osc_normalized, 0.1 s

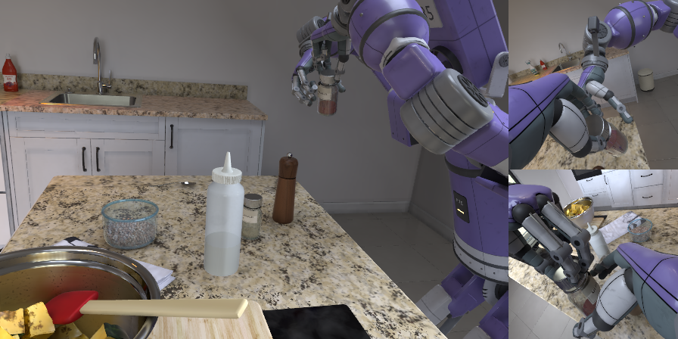R 389 -106 1246, -46 65 -60, 88 38 -27, 79, tips 15 1 125, 23 93 127, 6 97 125, -10 40 66. L 391 -78 1296, -17 -32 -93, -36 90 -24, 32, tips 14 -23 124, 24 -69 125, 6 -72 125, -10 -43 55. Camera 697 848 1353, -15 -94 -30, -99 13 8

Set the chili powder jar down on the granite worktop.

[-0.002, 0.004, -0.006, 0.000, 0.000, 0.000, -0.37, 0.000, 0.000, 0.000, -0.001, -0.018, 0.001, 0.000, -0.025, 0.000, 0.000, 0.000, 0.000, 0.000, 0.000, 0.000, 0.000, 0.000, 0.000, 0.64, 0.000, 0.000, 0.000, 0.000, 0.000, 0.000, 0.000, 0.000, 0.000, 0.000, 0.000, 0.000]
